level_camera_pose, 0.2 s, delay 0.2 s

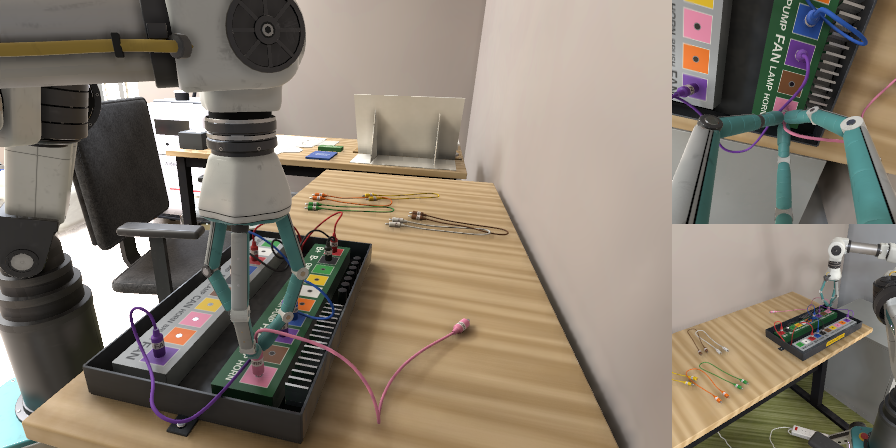R -78 269 348, 1 100 0, 87 -1 -49, 2, tips 0 -7 198, 6 3 198, -8 4 199. Base. Camera 346, 1 36 93, 100 -2 0
R480567337501600500587499451002t500500500i500500500m500500500 B500500500

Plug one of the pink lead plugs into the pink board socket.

R480570337500600500587499451000t500509497i488493495m513493495
